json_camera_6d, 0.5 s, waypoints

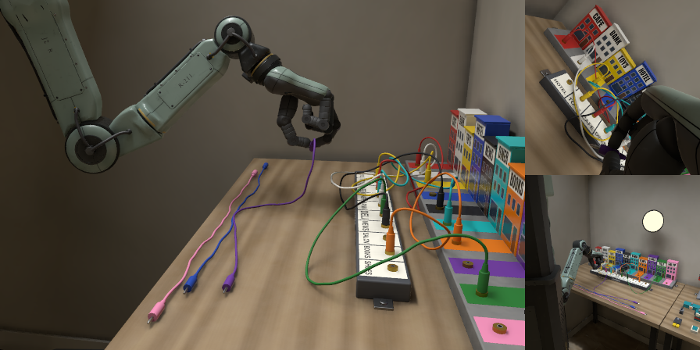R 101 -52 952, 13 99 0, 99 -13 -6, 0, tips 23 42 129, 25 66 132, 8 54 76, -14 52 67. Base. Camera 330, -1 -96 -28
{"arm": {"position": [0.101, -0.052, 0.952], "rotation": [0.056, -0.009, 0.998, 0.989, -0.135, -0.057], "gripper": 0.000, "thumb": [0.023, 0.042, 0.129], "index": [0.025, 0.066, 0.132], "middle": [0.008, 0.054, 0.076], "ring": [-0.014, 0.052, 0.067]}, "base": [0.000, 0.000, 0.000]}

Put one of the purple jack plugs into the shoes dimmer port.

{"arm": {"position": [0.120, -0.026, 0.801], "rotation": [0.008, 0.376, 0.927, 0.982, -0.179, 0.064], "gripper": 0.000, "thumb": [0.024, 0.052, 0.124], "index": [0.027, 0.057, 0.127], "middle": [0.008, 0.054, 0.076], "ring": [-0.013, 0.051, 0.067]}, "base": [0.000, 0.000, 0.000]}
